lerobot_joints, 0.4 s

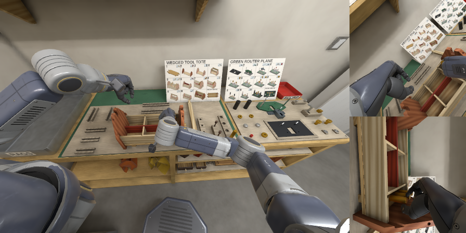R joints -3 58 -75 97 4 -94 18, 481 74 148, 50 -43 -75, 66 75 2, 15, tips 15 26 124, 15 67 125, 6 45 67, -10 41 60, -22 41 55. L joints 76 91 -60 121 77 -78 38, 448 250 312, 17 -2 -98, -98 13 -17, 5, tips 15 -32 124, 16 -62 126, 6 -43 74, -10 -41 66, -21 -39 60. Torso joints 623. Base. Head 9 49. Camera 111 14 622, 65 10 -75, 15 -99 0
{"right_j1.pos": -3.0, "right_j2.pos": 57.5, "right_j3.pos": -75.2, "right_j4.pos": 97.3, "right_j5.pos": 4.4, "right_j6.pos": -94.4, "right_j7.pos": 18.4, "right_grip.pos": 15, "right_thumb_x.pos": 15.3, "right_thumb_y.pos": 26.3, "right_thumb_z.pos": 123.9, "right_index_x.pos": 15.3, "right_index_y.pos": 66.8, "right_index_z.pos": 125.4, "right_middle_x.pos": 6.5, "right_middle_y.pos": 44.9, "right_middle_z.pos": 67.2, "right_ring_x.pos": -10.2, "right_ring_y.pos": 40.6, "right_ring_z.pos": 60.5, "right_little_x.pos": -22.4, "right_little_y.pos": 41.1, "right_little_z.pos": 54.6, "left_j1.pos": 75.7, "left_j2.pos": 90.8, "left_j3.pos": -60.2, "left_j4.pos": 121.4, "left_j5.pos": 77.2, "left_j6.pos": -77.9, "left_j7.pos": 38.4, "left_grip.pos": 5, "left_thumb_x.pos": 15.3, "left_thumb_y.pos": -32.4, "left_thumb_z.pos": 124.3, "left_index_x.pos": 15.5, "left_index_y.pos": -61.8, "left_index_z.pos": 125.7, "left_middle_x.pos": 6.3, "left_middle_y.pos": -43.5, "left_middle_z.pos": 74.2, "left_ring_x.pos": -10.0, "left_ring_y.pos": -40.6, "left_ring_z.pos": 65.8, "left_little_x.pos": -21.3, "left_little_y.pos": -38.9, "left_little_z.pos": 59.5, "t1.pos": 623.0, "forward.pos": 0.0, "left.pos": 0.0, "turn_left.pos": 0.0, "pan.pos": 8.7, "tilt.pos": 48.7}

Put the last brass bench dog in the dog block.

{"right_j1.pos": -5.9, "right_j2.pos": 65.8, "right_j3.pos": -68.1, "right_j4.pos": 92.8, "right_j5.pos": 11.3, "right_j6.pos": -95.4, "right_j7.pos": 13.4, "right_grip.pos": 20, "right_thumb_x.pos": 15.3, "right_thumb_y.pos": 23.3, "right_thumb_z.pos": 123.9, "right_index_x.pos": 15.3, "right_index_y.pos": 70.5, "right_index_z.pos": 125.4, "right_middle_x.pos": 6.1, "right_middle_y.pos": 43.5, "right_middle_z.pos": 72.9, "right_ring_x.pos": -10.2, "right_ring_y.pos": 40.6, "right_ring_z.pos": 63.5, "right_little_x.pos": -21.8, "right_little_y.pos": 39.6, "right_little_z.pos": 59.3, "left_j1.pos": 75.7, "left_j2.pos": 90.8, "left_j3.pos": -60.2, "left_j4.pos": 121.4, "left_j5.pos": 77.1, "left_j6.pos": -77.9, "left_j7.pos": 38.3, "left_grip.pos": 6, "left_thumb_x.pos": 14.7, "left_thumb_y.pos": -32.1, "left_thumb_z.pos": 124.4, "left_index_x.pos": 15.4, "left_index_y.pos": -61.2, "left_index_z.pos": 125.5, "left_middle_x.pos": 6.3, "left_middle_y.pos": -43.8, "left_middle_z.pos": 74.0, "left_ring_x.pos": -9.9, "left_ring_y.pos": -40.4, "left_ring_z.pos": 65.1, "left_little_x.pos": -21.4, "left_little_y.pos": -39.3, "left_little_z.pos": 59.1, "t1.pos": 623.2, "forward.pos": -0.1, "left.pos": 0.0, "turn_left.pos": 0.0, "pan.pos": 8.7, "tilt.pos": 48.7}
